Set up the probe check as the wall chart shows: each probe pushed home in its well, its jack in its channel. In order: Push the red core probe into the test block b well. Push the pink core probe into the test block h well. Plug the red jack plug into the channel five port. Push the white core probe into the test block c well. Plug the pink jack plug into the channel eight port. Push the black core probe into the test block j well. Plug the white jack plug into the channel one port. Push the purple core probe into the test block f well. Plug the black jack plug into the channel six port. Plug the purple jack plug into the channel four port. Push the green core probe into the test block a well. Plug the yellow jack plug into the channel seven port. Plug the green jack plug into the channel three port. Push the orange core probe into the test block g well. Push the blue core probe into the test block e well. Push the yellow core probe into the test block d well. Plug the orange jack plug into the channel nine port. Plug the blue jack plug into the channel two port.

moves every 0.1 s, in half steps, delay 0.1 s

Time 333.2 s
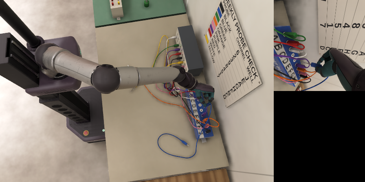C571 R572747319527564428594500535001t515536624i516559625m506545562r490542556l478542551e463663319

R496538508493500498500
R498538507493500498500
R497532502
R496524501
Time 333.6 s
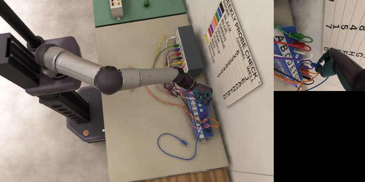C571 R572753320528562426594500535001t515536624i516559625m506545562r490542556l478542551e465667320

hold
hold
R498500501
hold
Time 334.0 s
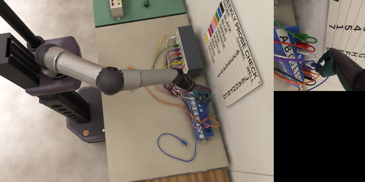C571 R572756320528561426594500535001t515536624i516559625m506545562r490542556l478542551e465669320

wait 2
R500500500
hold
R502504499
R502506499
R500510497
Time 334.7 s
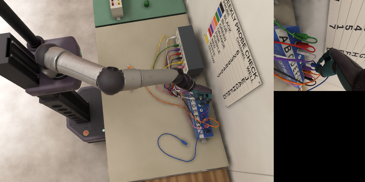C571 R572756320528561426594500535001t515536624i516559625m506545562r490542556l478542551e466670320

R499510498
hold
hold
hold
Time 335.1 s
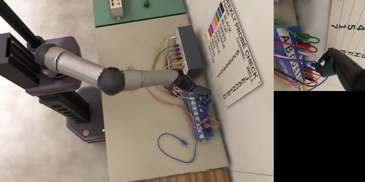C571 R573758320528561426594500535001t515536624i516559625m506545562r490542556l478542551e466671320

hold
R494504499t504530486i506471486r500501500
R490512500499500498500t505537481i508465480
R489518499t505538480i508464479
R489522499
